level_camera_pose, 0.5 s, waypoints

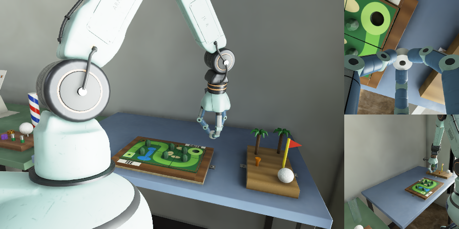R 152 289 762, 4 99 16, 93 2 -36, 18, tips 0 -15 145, 15 9 145, -16 9 146. Base. Camera 410, 1 29 96, 100 -4 0
R538572440504599516593502464018t500500500i500500500m500500500 B500500500

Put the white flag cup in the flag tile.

R526588450506598518579507439017t500526484i469483477m534479471
